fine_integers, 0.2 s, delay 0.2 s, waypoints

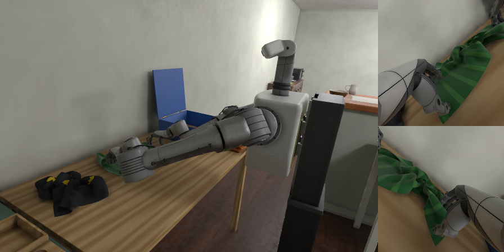R 756 -159 805, 29 3 -96, 95 11 29, 49, tips 14 21 133, 25 85 135, 6 87 134, -11 85 132. L 761 143 807, 27 -8 -96, -92 25 -28, 66, tips 12 -10 133, 25 -92 135, 6 -92 135, -12 -92 132. Base. Camera -95 1010 1426, 44 -84 -31, -87 -49 7
75611,-15941,80508,19468,21822,3246,4877,1376,2087,13338,2464,8503,13497,622,8666,13449,-1136,8538,13154,76068,14316,80721,-17866,23441,-3404,6569,1193,-968,13342,2491,-9154,13543,643,-9160,13540,-1169,-9224,13166,0,0,0

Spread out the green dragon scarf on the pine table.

73671,-16453,80363,19494,22162,3046,4581,1226,2113,13318,2471,8153,13534,622,8268,13456,-1135,7760,13156,73987,15133,80374,-18028,23467,-3199,6996,1117,-545,13400,2488,-9166,13544,640,-9190,13543,-1165,-9235,13167,-2,58,2
